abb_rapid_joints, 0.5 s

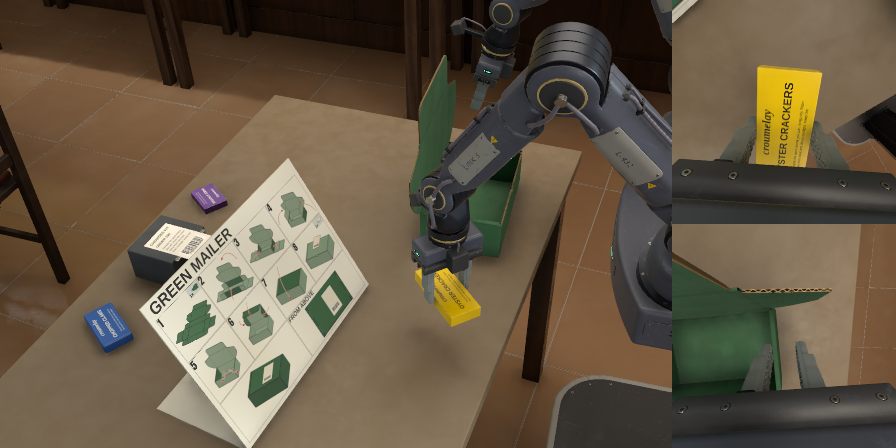R joints -22 30 -41 108 4 28 -17, 486 -296 193, 26 -2 -97, 0 -100 2, 26. L joints -7 40 -8 109 -27 34 -24, 441 196 111, 0 0 -100, -74 -67 -1, 56. Torso joints 570. Base. Camera 229 1168 1093, 30 -71 -64, -94 -32 -8
T_ROB_R: MoveAbsJ [-22.2,30.4,-40.8,108.0,4.3,28.3,-17.1], vmax, fine, tool0;
T_ROB_R: g_MoveTo 25.6;
T_ROB_L: MoveAbsJ [-7.1,40.1,-8.4,109.1,-27.4,34.0,-24.1], vmax, fine, tool0;
T_ROB_L: g_MoveTo 56.1;
Set_torso [569.5];
Set_base [0.0,0.0,0.0];

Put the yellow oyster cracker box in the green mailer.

T_ROB_R: MoveAbsJ [-22.2,30.4,-40.7,108.0,4.3,28.3,-17.2], vmax, fine, tool0;
T_ROB_L: MoveAbsJ [-27.4,45.2,-11.0,106.8,-18.9,36.6,6.3], vmax, fine, tool0;
T_ROB_L: g_MoveTo 46.7;
